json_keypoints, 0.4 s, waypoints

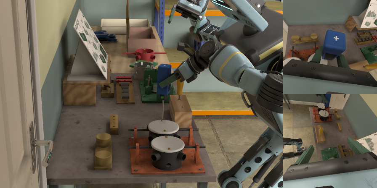R 324 -281 1170, 45 62 -64, 89 -24 40, 110. L 512 126 1062, 67 -42 -61, -53 -85 0, 42. Camera 950 1637 1630, -21 -91 -37, -98 22 2
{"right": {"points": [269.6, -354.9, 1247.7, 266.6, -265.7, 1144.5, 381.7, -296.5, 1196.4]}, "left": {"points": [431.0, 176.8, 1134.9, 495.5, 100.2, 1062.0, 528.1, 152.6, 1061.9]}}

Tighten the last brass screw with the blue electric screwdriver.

{"right": {"points": [269.5, -354.7, 1247.9, 266.5, -265.6, 1144.6, 381.7, -296.3, 1196.6]}, "left": {"points": [425.2, 167.8, 1144.6, 499.2, 103.4, 1070.9, 521.8, 149.2, 1071.2]}}
